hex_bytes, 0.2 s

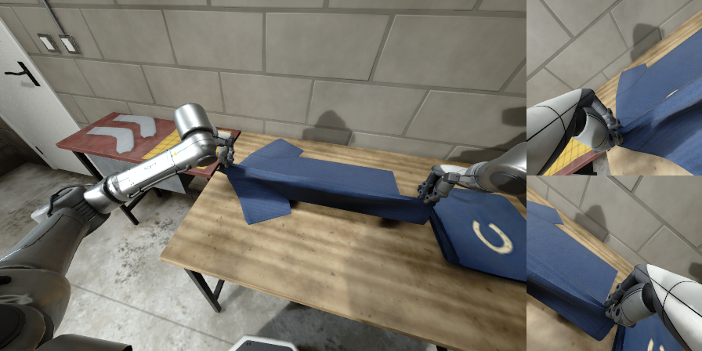R 472 435 361, 0 100 0, 26 0 97, 0, tips 17 42 134, 26 55 136, 6 56 136, -11 52 132. L -123 435 519, 0 100 0, -26 0 -97, 0, tips 17 -39 135, 26 -54 136, 9 -57 136, -11 -52 132. Base. Head 7 44. Camera 585, 0 69 72, 100 0 0

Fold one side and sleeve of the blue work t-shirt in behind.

7F18B9743800800800FFF8008008008008008008008008008008008007F073C73E800800800FFF800800800800800800800800800800800800800800800800800
